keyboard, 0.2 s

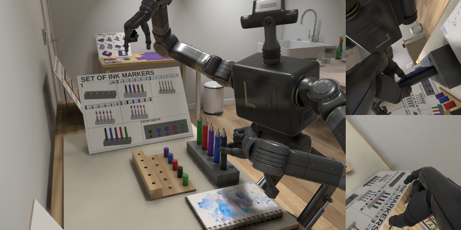R -139 163 1187, 0 100 0, -81 0 -58, 55, tips 15 -1 124, 15 94 125, 6 43 75, -10 40 66, -21 39 60. L 152 412 819, -72 31 63, -66 1 -75, 6, tips 15 -32 124, 16 -60 125, 7 -46 63, -10 -43 56, -22 -42 51. Base. Camera 536, -1 35 94, 100 2 0

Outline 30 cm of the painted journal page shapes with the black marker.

R> x16 thumb 0 8 0 index 0 -10 0 L> a1 r12 s3 i1 q2 l5 x6
